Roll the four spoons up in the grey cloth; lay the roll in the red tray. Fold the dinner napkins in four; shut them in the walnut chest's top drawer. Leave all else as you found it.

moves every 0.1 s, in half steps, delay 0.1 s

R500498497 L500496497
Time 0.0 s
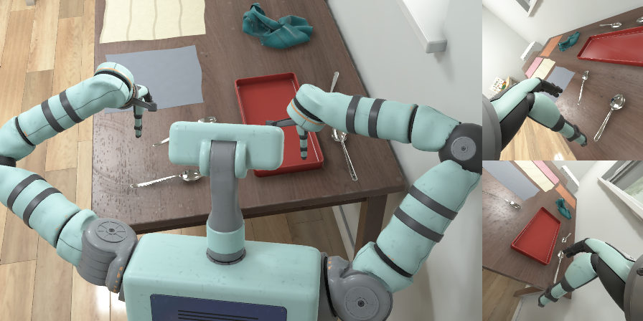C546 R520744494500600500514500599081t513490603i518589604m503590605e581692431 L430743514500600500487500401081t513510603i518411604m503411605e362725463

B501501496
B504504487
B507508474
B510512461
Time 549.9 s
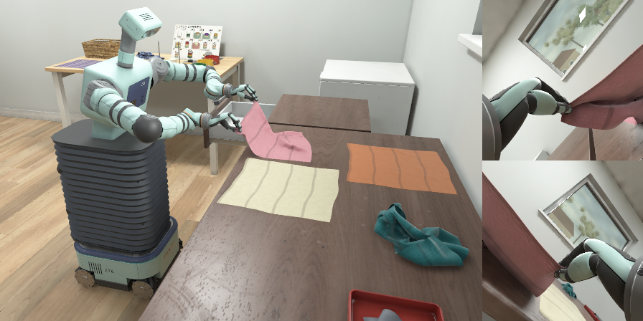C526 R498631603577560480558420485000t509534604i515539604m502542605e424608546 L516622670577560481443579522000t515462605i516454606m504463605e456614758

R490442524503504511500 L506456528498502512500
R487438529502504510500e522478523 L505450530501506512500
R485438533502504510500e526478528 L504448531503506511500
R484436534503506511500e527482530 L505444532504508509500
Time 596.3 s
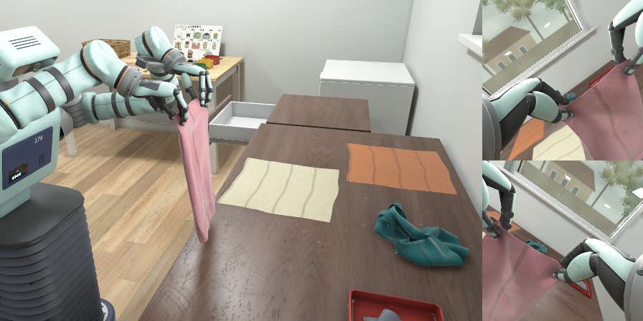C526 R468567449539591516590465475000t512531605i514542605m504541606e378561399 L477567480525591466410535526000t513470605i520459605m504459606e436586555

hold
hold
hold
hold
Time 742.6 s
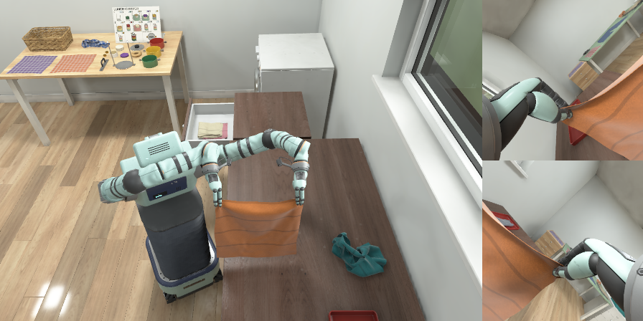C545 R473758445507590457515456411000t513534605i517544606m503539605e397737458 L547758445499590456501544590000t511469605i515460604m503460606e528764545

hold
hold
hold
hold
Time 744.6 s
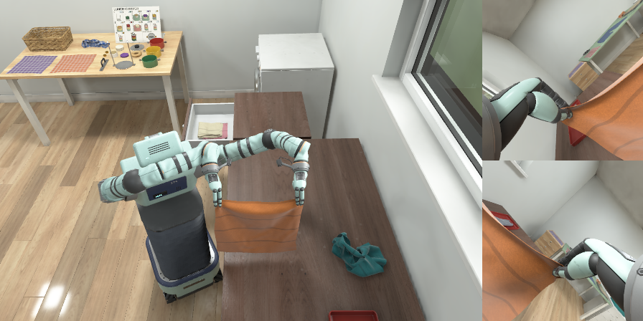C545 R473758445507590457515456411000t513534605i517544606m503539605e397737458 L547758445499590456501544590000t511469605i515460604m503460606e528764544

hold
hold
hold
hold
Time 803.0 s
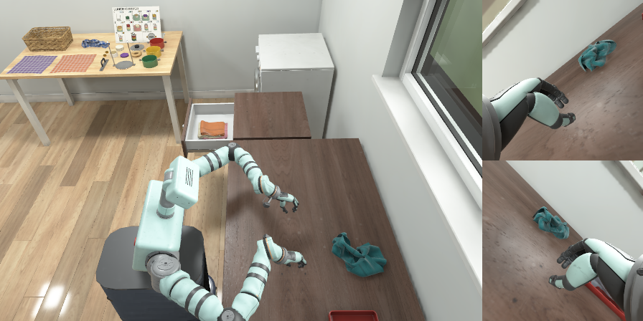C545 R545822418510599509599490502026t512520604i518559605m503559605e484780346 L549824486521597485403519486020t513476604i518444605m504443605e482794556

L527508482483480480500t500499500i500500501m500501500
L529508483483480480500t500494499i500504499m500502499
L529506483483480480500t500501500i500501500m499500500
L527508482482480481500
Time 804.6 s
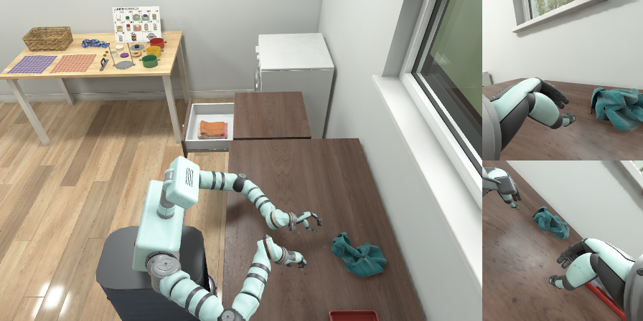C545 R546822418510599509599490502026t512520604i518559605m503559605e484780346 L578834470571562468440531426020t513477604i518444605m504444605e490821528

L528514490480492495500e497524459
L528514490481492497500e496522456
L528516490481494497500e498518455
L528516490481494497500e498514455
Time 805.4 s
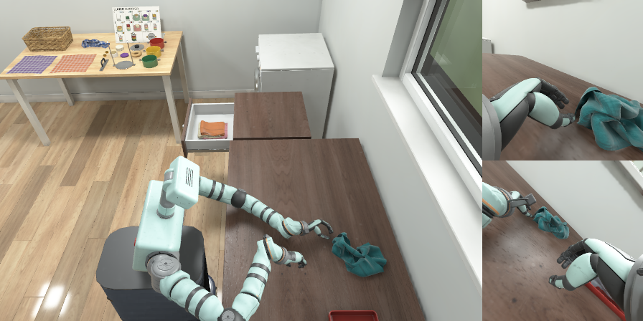C545 R545822418510599509599490502026t512520604i518559605m503559605e484780346 L592842466577549460449512415020t513477604i518444605m504444605e488829511

hold
hold
hold
hold
hold
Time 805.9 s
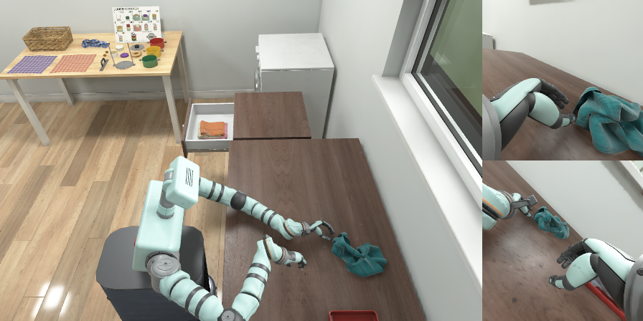C545 R546822418510599509599490502026t512520604i518559605m503559605e484780346 L593842465578547459450510414020t513477604i518444605m504444605e488829508

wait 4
L501496501
L504496501
L507498501
L511500499
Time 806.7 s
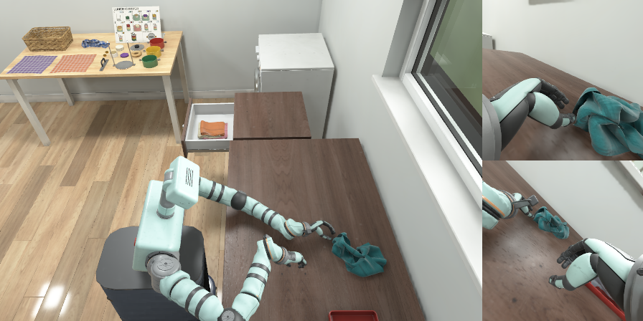C545 R545822418510599509599490502026t512520604i518559605m503559605e484780346 L594842465578547460450510414020t513477604i518444605m504444605e488829507

L514500499
L514500499
L513500501
L513498501
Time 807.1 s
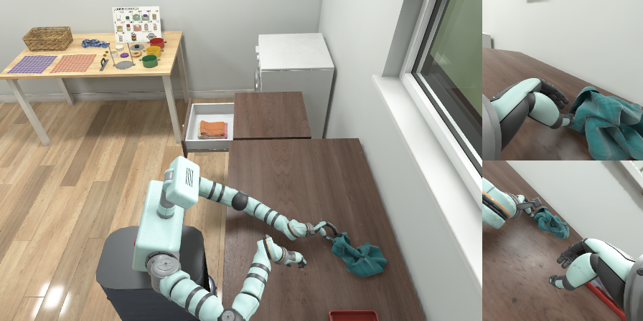C545 R546822418510599509599490502026t513520604i518559605m503559605e484780346 L598843465578547459450510414020t513477604i518444605m504444605e490825504

L513498501
L513496501
L513498501
L511498502
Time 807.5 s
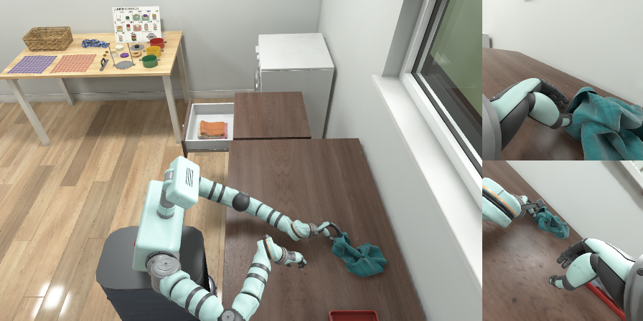C545 R545822418510599509599490502026t512520604i518559605m503559605e484780346 L602844464578547459450510414020t513477604i518444605m504444605e491821499

L507496504
L502494504
L497494503
hold
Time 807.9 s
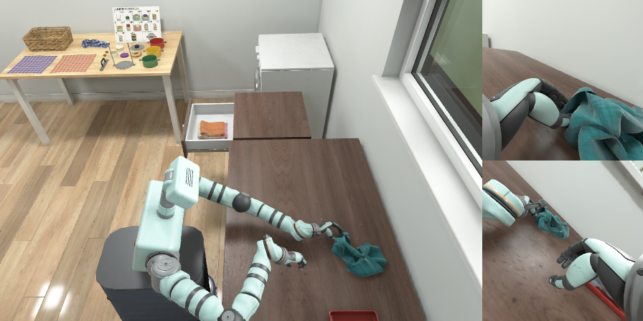C545 R545822418510599509599490502026t512520604i518559605m503559605e484780346 L604844464578547459450509414020t513477604i518444605m504444605e492817495

hold
hold
hold
L492496503
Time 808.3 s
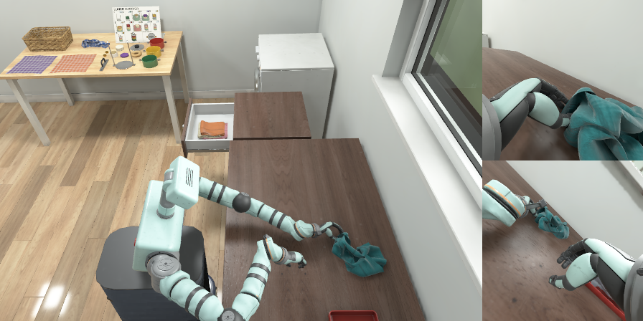C545 R545822418510599509599490502026t513520604i518559605m503559605e484780346 L604844464578547460450510414020t513477604i518444605m504444605e492816494

hold
L492496503
hold
hold
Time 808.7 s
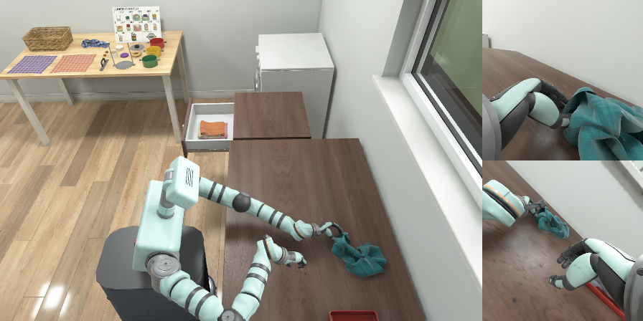C545 R545822418510599509599490502026t512520604i518559605m503559605e484780346 L604844464578547460450510414020t513477604i518444605m504444605e492817495

hold
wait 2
Lt500495500i500505500m500505500
hold
Li500506500m500505500
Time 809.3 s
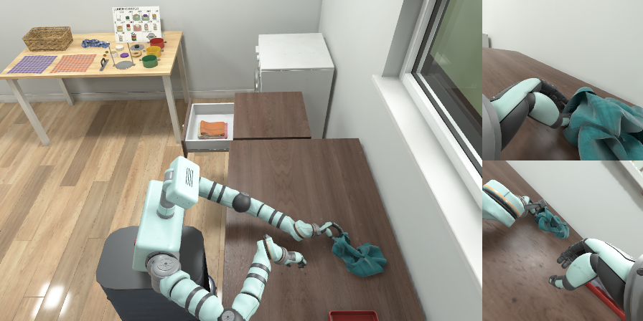C545 R545822418510599509599490502026t512520604i518559605m503559605e484780346 L604844464578547460450510414016t513475604i518446606m504447605e492817495

Lt500496500i500506500m500505500
Lt500496500i500506500m500505500
Lt500496500i500506500m500505500
Lt500496500i500506500m500505500
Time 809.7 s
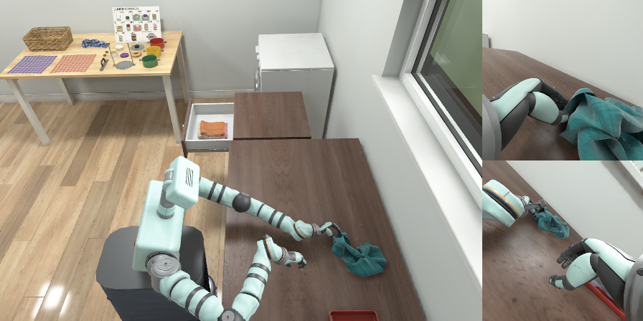C545 R545822418510599509599490502026t513520604i518559605m503559605e484780346 L604844464578547460450510414005t513470604i518453606m504453605e492817495

Lt500496500i500506499m500505500
Lt500496500i500506498m500505500
Lt500495499i500506498m500506499
Lt500494499
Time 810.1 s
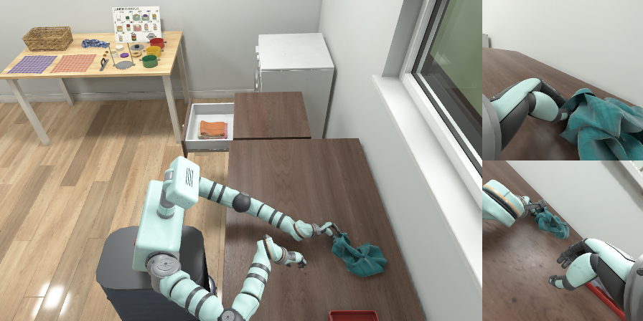C545 R545822418510599509599490502026t512520604i518559605m503559605e484780346 L604844464578547460450510414000t513469605i518458606m504457606e492817495

Lt500492497m500503498
Lt501486495i498508497m500504497
Lt501482494i498510496m500505497
hold
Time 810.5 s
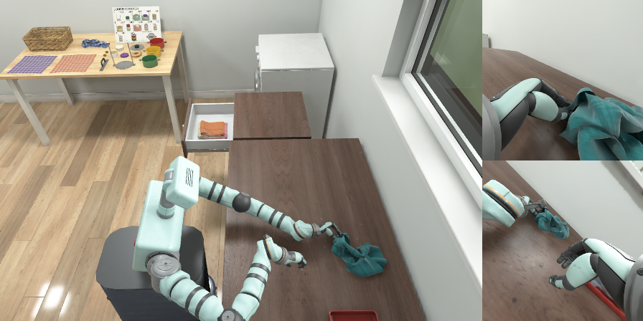C545 R545822418510599509599490502026t512520604i518559605m503559605e484780346 L604844464578547460450510414000t513468605i518458606m503459605e492817495

hold
Li498511496m501505498
hold
Li499512495
hold
Lt501484494
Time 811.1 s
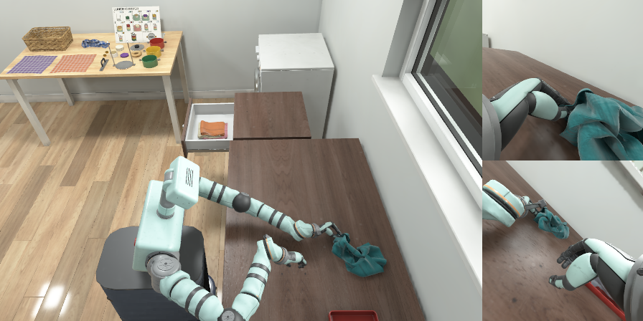C545 R545822418510599509599490502026t512520604i518559605m503559605e484780346 L604844464578547460450510414000t514467605i520458605m504460606e492817495

Lt500483494m500505497
Li494509496
hold
hold
Li497512495m500506498
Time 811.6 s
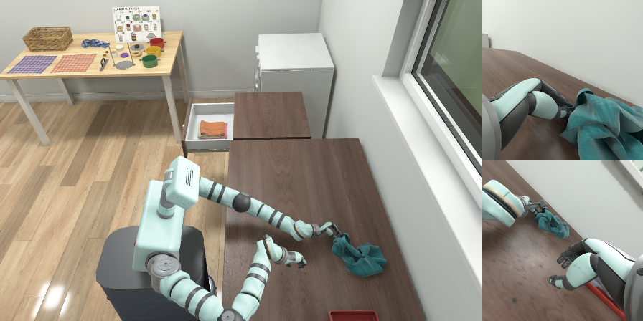C545 R545822418510599509599490502026t512520604i518559605m503559605e484780346 L604844464578547460450510414000t512466605i518458605m503460605e492817495

hold
hold
Lt502483493m502505497
L493494505
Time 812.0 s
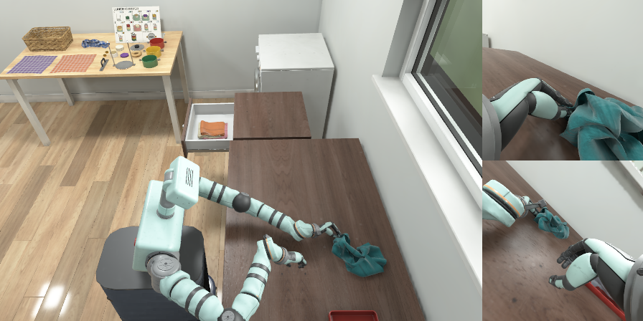C545 R545822418510599509599490502026t512520604i518559605m503559605e484780346 L604844464578547460450510414000t513466605i520459605m502462605e492817495

L493490505
R496494502501500499500 L492486503501500501500
R496492499503500500500 L492480503504502501500
R496492499504500501500 L492472503507502501500
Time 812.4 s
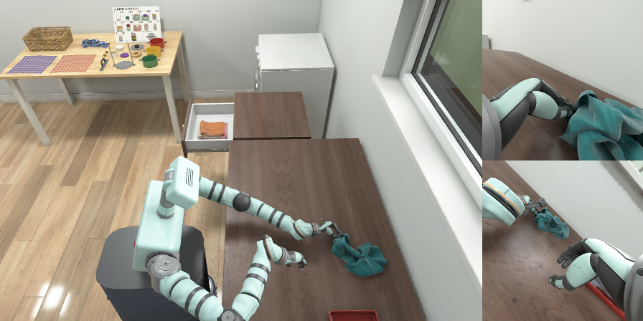C545 R545822418511599510599489502026t513520604i518559605m503559605e484780346 L604843465578548460450510414000t513466605i520459605m504461606e492818496

R494492500506500500500 L489464503507502501500
R494490500506500500500 L489460503509502502500
R496490499506500500500 L489458503509502502500
R496490499508500500500 L489456503509502502500
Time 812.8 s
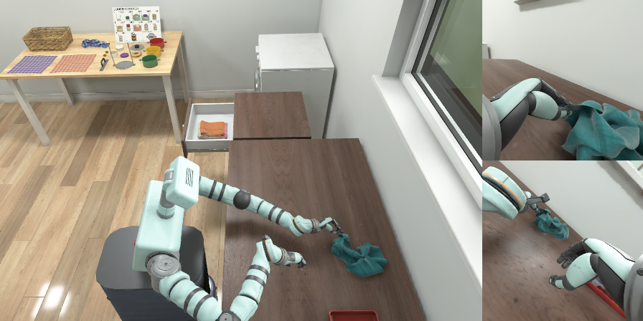C545 R545821418510599514599490502026t513520604i518559605m503559605e482780344 L602836465576552462448515416000t513466605i520459605m504461606e492818500

R494490497508500500500 L489456503510502504500
R494490497507500501500 L489454503511502502500e509480508
R496490499507500501500 L487452502513502504500
R494488500508500500500 L485450502514504505500
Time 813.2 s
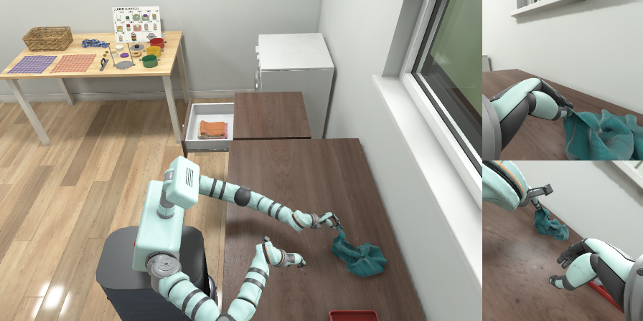C545 R544819417510598520599490501026t512520604i518559605m503559605e480780342 L600826465575557465446520418000t513466605i520459605m504461606e493816503

R493488499508500500500 L483448501517504505500
R494488497508498500500 L482446502520504505500
R496488499510498498500 L480442504520504505500
R494488500510500498500 L479440502520504505500
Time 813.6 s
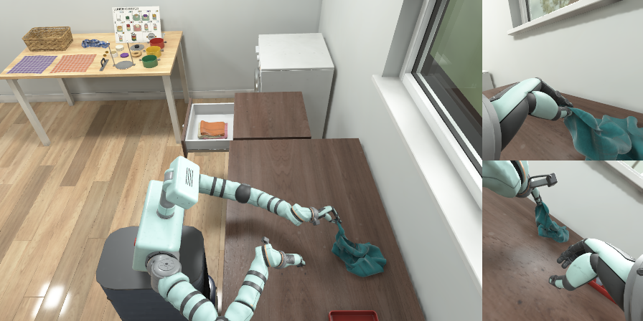C545 R543817417510596526599489501026t513520604i518559605m503559605e478780340 L597816466571564471443529423000t513466605i520459605m504461606e494813505

R494488497510500498500 L477442501522504506500
R496488499510498498500 L477442501520506508500
R494488500508498500500 L479442500522506506500e508464500
R494488500508500500500 L479442502522504506500
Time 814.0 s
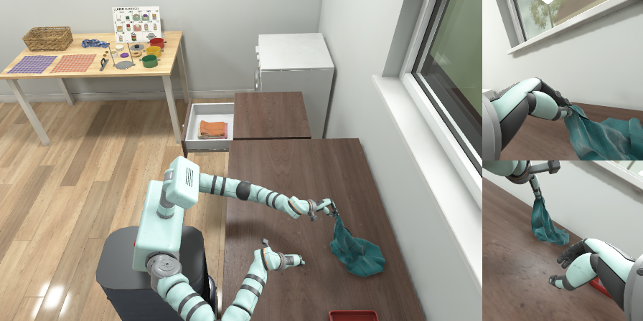C545 R543815416511594534599488501026t513520604i518559605m503559605e476780337 L593804466567572480438538431000t513466605i520459605m504461606e496808505

R496488499510500498500 L479440502522504506500
R494488497510498498500 L477440501523504507500
R494488497510498498500 L477442501523504507500
R494488500510498498500 L477442501522506506500
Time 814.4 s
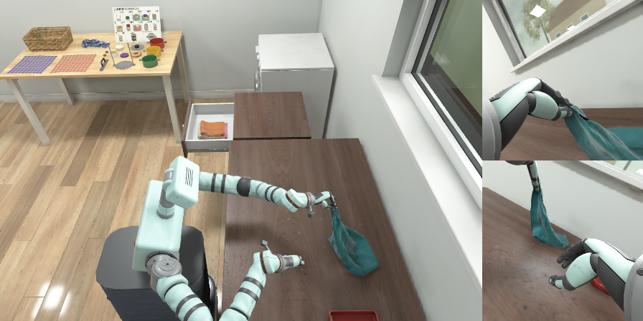C545 R542813416512591540599487501026t512520604i518559605m503559605e473780335 L588791466563577491434546441000t513466605i520459605m504461606e497801505

R494490500508498500500 L477442501520506505500
R494490500508500500500 L477444501519504506500
R496488499508500500500 L476446500519504506500e501462493
R496488499508498500500 L473446500519504506500e501462496
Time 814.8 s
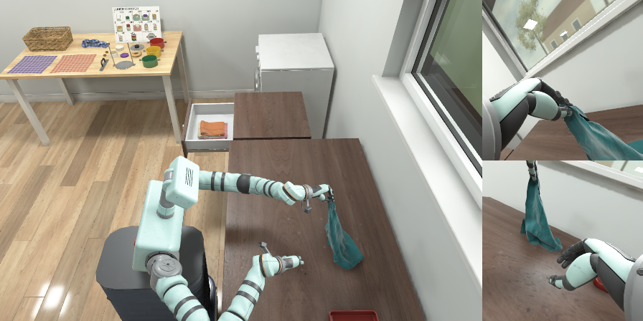C545 R541812415512588547599486501026t512520604i518559605m503559605e471780333 L584779466559581501430551451000t513466605i520460605m504461606e497794503

R496490502507498498500 L472448501517502505500
R496490502507500498500 L475450501517502505500
R496488502507500498500 L473450500517504505500
R494490500507498498500 L470450500516504503500
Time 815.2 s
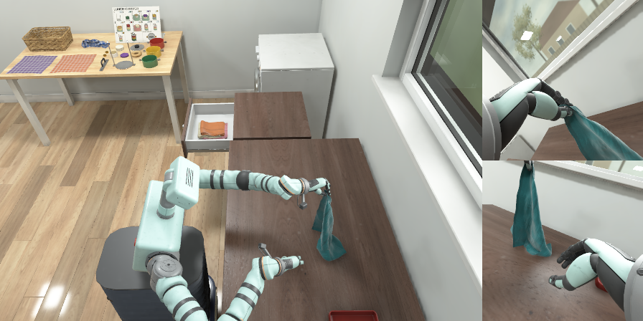C545 R541810415512585552599486501026t512520604i518559605m503559605e469781332 L579769466555583511426555460000t513466605i520460605m504461606e497787501

R494490500508498500500 L472450501514504505500
R496490502508498500500 L472450501516504506500
R496490502507498498500 L472450501517502505500
R496490502506500500500 L472450499516502503500
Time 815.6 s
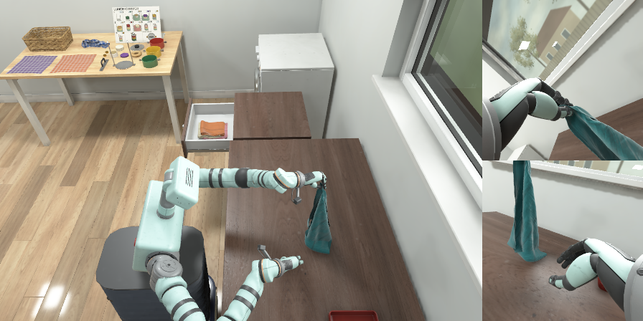C545 R541808415512581557599485501026t513520604i518559605m503559605e467781331 L573758466553583519423556469000t513467605i520460605m504461606e497781499

R496490502506500500500 L472450499516504503500
R496490502507498498500 L472450501517504505500
R494490500507498498500 L472450501517504505500e490460493
R494488500508500500500 L470452500514504505500
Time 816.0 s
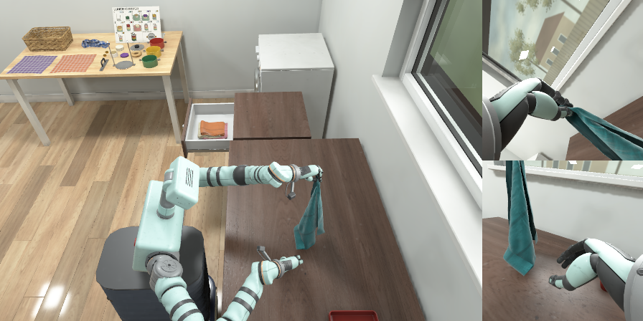C545 R540807415512578561599484501026t513520604i518559605m503559605e466781330 L567748466550582528420557479000t513467605i520460605m504461606e495774497

R496490502508500500500 L470452500514502505500
R496492502507498498500 L472452501516502503500
R496490502507498498500 L472450501517504505500
R496490502506500500500 L472452501517504505500
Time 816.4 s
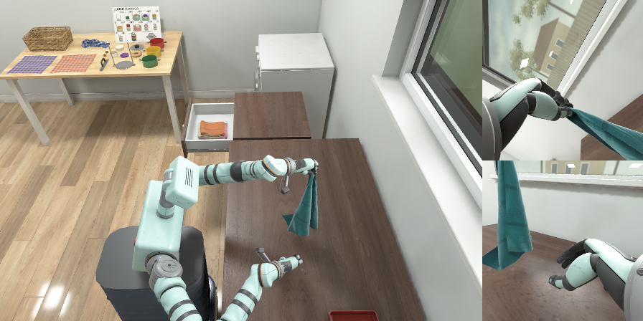C545 R540805415512574566599483501026t512520604i518559605m503559605e464781329 L562737466548579537418556487000t513467605i520460605m504461606e492765494

R496490502506500500500 L472452501516504503500
R496490502507498498500 L475456501513504504500
R496490502506498500500 L477462501511502502500
R496492502504500501500 L480470501509502502500
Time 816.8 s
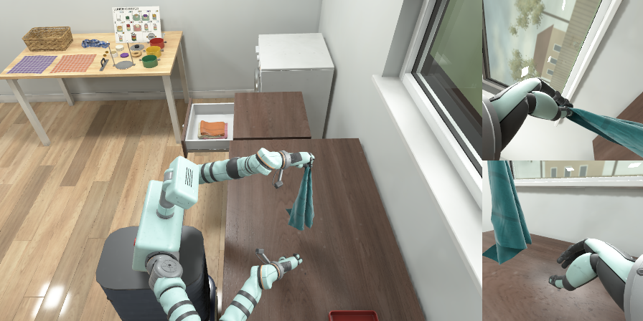C545 R539803415512571569598483501026t512520604i518559605m503559605e463781328 L556728465547576544416554496000t513467605i520460605m504461606e489758492

R496494502503500500500 L485478502506502503500
R497496503501500499500 L490484502504500501500
L494492503503500500500
hold
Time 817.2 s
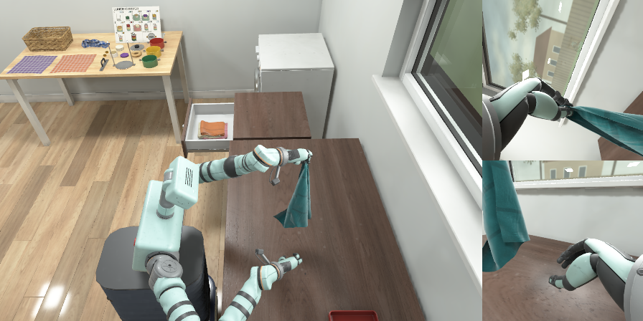C545 R539803415512570571598483501026t512520604i518559605m503559605e462781328 L554724465546575548415553499000t513467605i520460605m504461606e486754490

hold
hold
hold
hold
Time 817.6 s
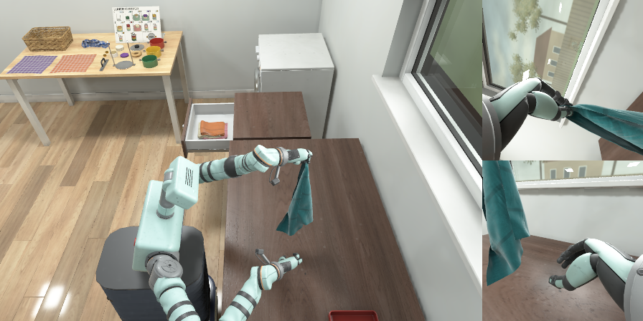C545 R539803415512570571598483501026t512520604i518559605m503559605e463781328 L554724465546575548415553499000t513467605i520460605m504461606e487754490

hold
L497500503
R497496503
hold
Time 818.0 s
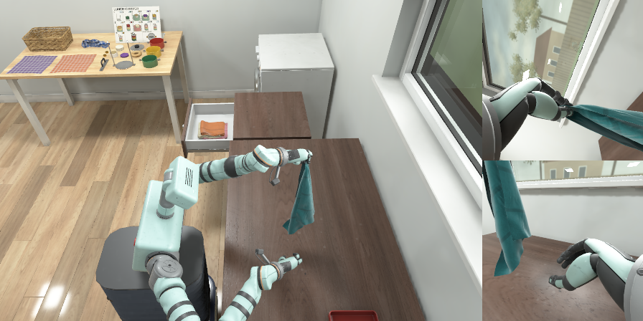C545 R539803415512570571598483501026t512520604i518559605m503559605e463781328 L554724465546575548415553499000t513467605i520460605m504461606e487754490

hold
L497498503
hold
hold
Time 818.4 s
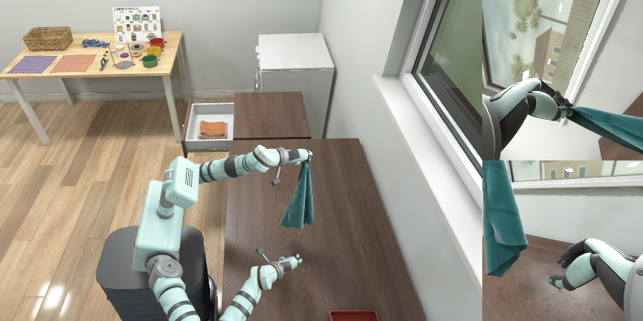C545 R539803415512570571598483501026t512520604i518559605m503559605e463781328 L555724465546575548415553499000t513467605i520460605m504461606e487754490

hold
hold
hold
hold
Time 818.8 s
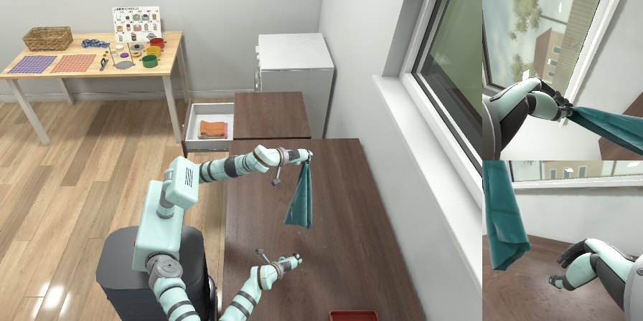C545 R539803415512570571598483501026t512520604i518559605m503559605e463781328 L555724465546575548415553499000t513467605i520460605m504461606e487754490

hold
hold
hold
hold
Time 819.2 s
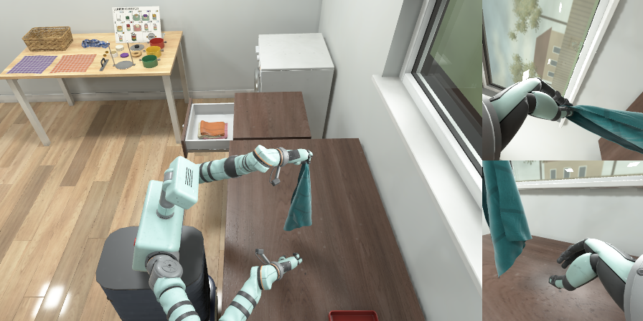C545 R539803415512570571598483501026t512520604i518559605m503559605e463781328 L555724465546575548415553499000t513467605i520460605m504461606e487754490

hold
hold
hold
hold
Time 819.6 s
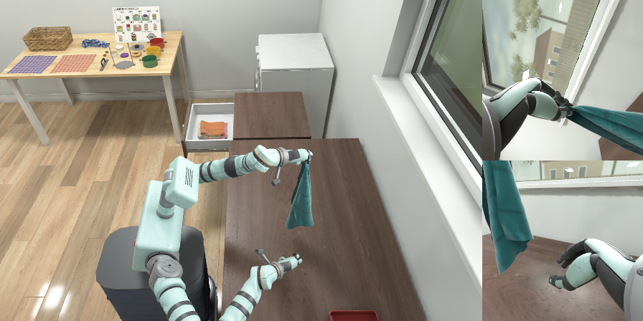C545 R539803415512570571598483501026t513520604i518559605m503559605e463781328 L555724465546575548415553499000t513467605i520460605m504461606e487754490

hold
hold
hold
hold
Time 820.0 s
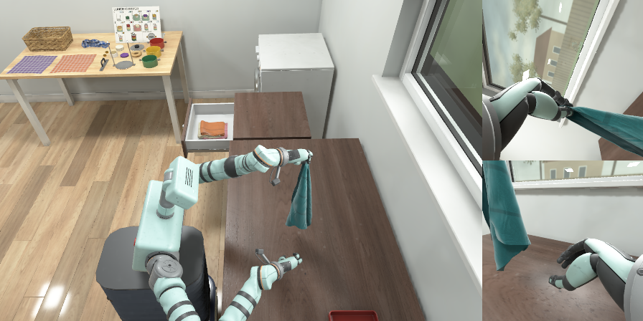C545 R539803415512570571598483501026t512520604i518559605m503559605e463781328 L555724465546575548415553499000t513467605i520460605m504461606e487754490

hold
hold
hold
hold
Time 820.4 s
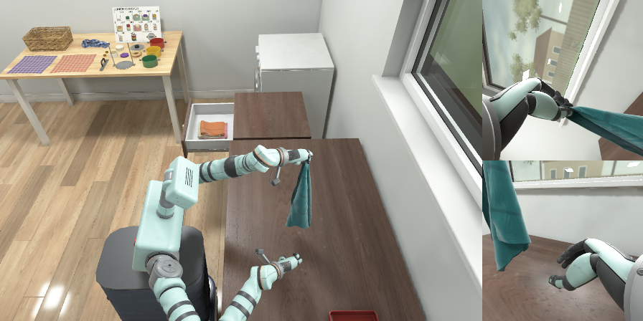C545 R539803415512570571598483501026t512520604i518559605m503559605e463781328 L555724465546575548415553499000t513467605i520460605m504461606e487754490

hold
hold
hold
hold
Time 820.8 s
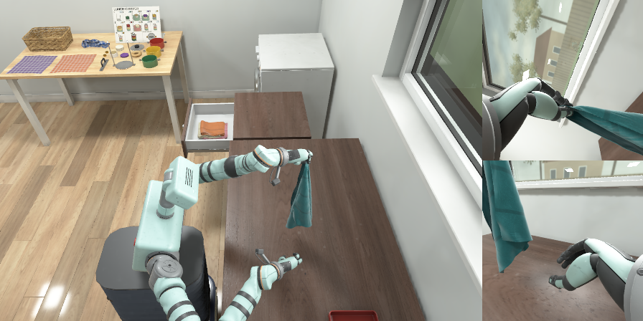C545 R539803415512570571598483501026t512520604i518559605m503559605e463781328 L555724465546575548415553499000t513467605i520460605m504461606e487754490

hold
hold
hold
hold
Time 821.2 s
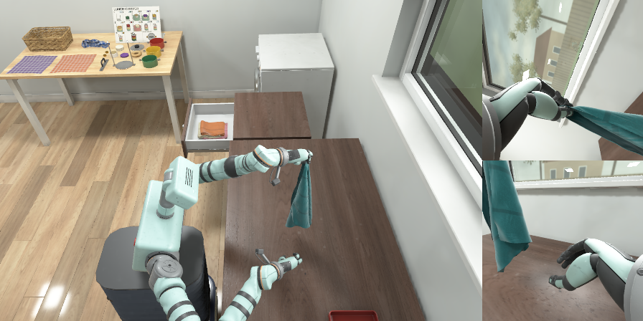C545 R539803415512570571598483501026t512520604i518559605m503559605e463781328 L555724465546575548415553499000t513467605i520460605m504461606e487754490

hold
hold
hold
hold
B499502496
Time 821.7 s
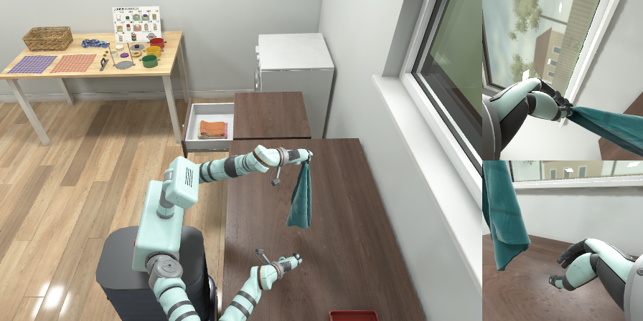C545 R539803415512570571598483501026t512520604i518559605m503559605e463781328 L555724465546575548415553499000t513467605i520460605m504461606e487754490

B496506488
B493511479
B491515471
B489519463
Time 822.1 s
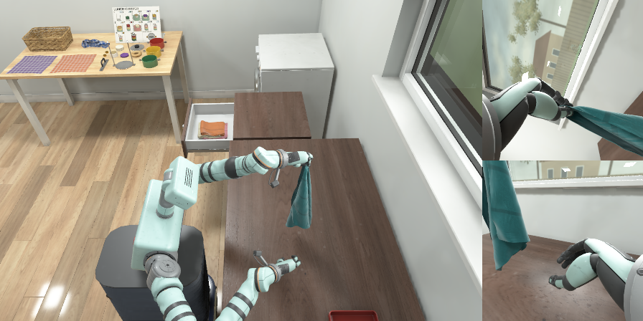C545 R536803412514570570598483497026t512520604i518559605m503559605e457781328 L554724462548575546415553502000t513467605i520460605m504461606e486754490

B486522456
B484526449
B483530442
B482533437
